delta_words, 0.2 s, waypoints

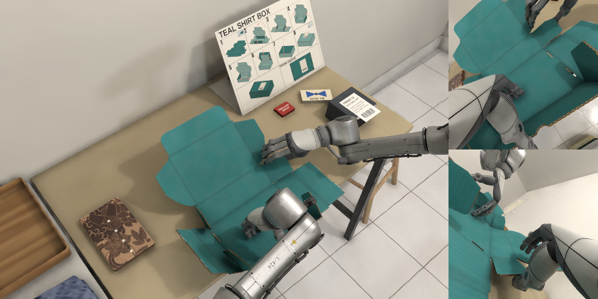R 160 1092 870, -72 69 -1, -63 -67 -39, 58, tips 12 13 134, 24 87 135, 6 87 135, -11 87 131. L 131 1113 609, 19 95 -24, 59 -31 -75, 104, tips 8 13 132, 24 -107 136, 6 -107 135, -12 -106 131. Base. Camera 1148, 1 77 64, 100 -1 0

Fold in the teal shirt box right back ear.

R left 1 up 23 near 24 tipaway 0 close 2t501502500i501499500m500500500r500500500 L right 1 down 12 near 3 tipnear 2 tipright 1 close 1t500496502i500497499m501498501r500499500 B500500500
